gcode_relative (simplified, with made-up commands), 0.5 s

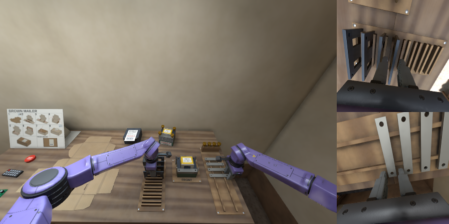R 440 -428 871, 0 0 -100, 99 -17 0, 28. L 502 11 923, 0 0 -100, -99 17 0, 26. Base. Camera 138 -16 1565, 82 -13 -56, -16 -99 0

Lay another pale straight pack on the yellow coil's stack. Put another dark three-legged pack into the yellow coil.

T1 G91 G1 X0.3 Y0.1 Z0.0 A0.0 B0.0 C0.0 S0.0
T2 G91 G1 X-0.2 Y0.1 Z0.0 A0.0 B-0.4 C0.0 S0.0
